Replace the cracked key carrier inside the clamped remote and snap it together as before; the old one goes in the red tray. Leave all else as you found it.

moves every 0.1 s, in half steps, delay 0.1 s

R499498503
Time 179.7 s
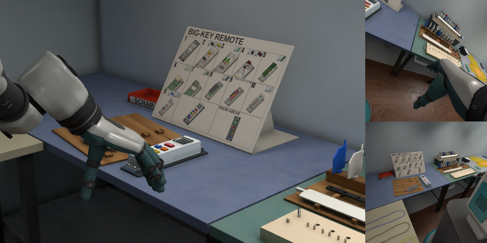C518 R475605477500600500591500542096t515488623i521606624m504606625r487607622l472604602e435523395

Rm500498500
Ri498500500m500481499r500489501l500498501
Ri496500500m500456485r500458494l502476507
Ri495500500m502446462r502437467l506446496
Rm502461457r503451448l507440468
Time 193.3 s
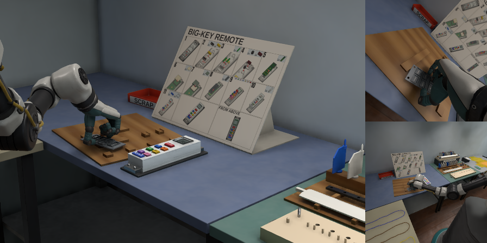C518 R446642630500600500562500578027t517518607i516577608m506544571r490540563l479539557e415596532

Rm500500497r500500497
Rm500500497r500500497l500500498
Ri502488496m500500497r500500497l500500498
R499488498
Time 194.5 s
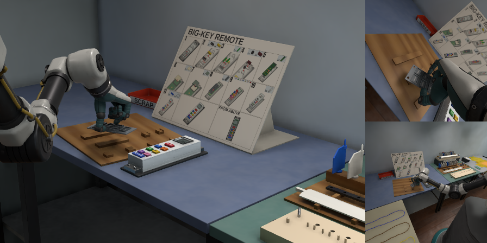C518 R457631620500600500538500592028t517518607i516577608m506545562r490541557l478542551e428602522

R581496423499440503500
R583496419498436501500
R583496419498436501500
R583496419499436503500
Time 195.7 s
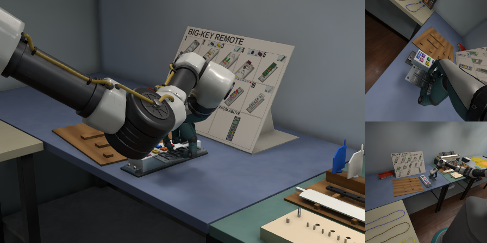C518 R499635580497600498435500576028t517518607i516577608m506545562r490542556l478542551e481582494

R503544494
R499526498
hold
hold
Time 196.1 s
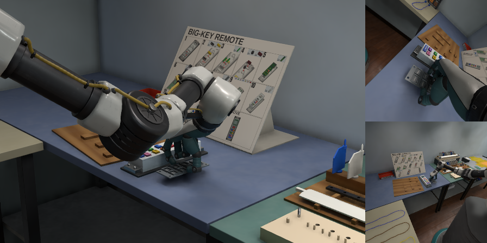C518 R500641579497600497433501575028t517518607i516577608m506545562r490542556l478542551e479584497

hold
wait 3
R498508497
R498518497500498500500
R498520497
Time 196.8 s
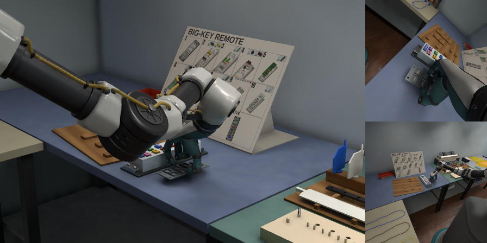C518 R500643579497600497433501574028t517518607i516577608m506545562r490542556l478542551e478585498

R499514498
R499508498
hold
hold
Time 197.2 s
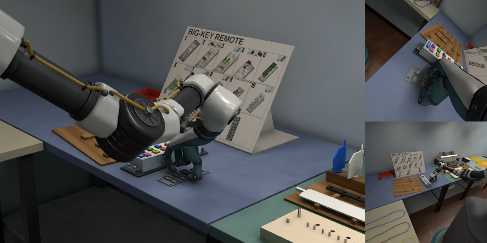C518 R500646579497600497433501574028t517518607i516577608m506545562r490542556l478542551e477586499

Rt499508498i502491498r500501500
R497494499t500503499i501497499
Rt500499500i500501500r500499500
Rt500497502i499503502r500499500
R498488497
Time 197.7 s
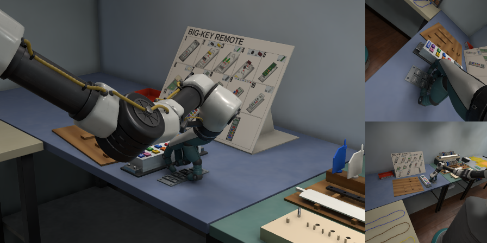C518 R500646579497600497433501574029t516517607i517577608m506545562r490542556l478542551e477586499

R498478497i499502501m500499504r500499502l500499501
R498464497t500499500m500499506r500499506l501497503
R497454499i500500499m500500506l500499504
R499440498t499500499m500500506l500499503
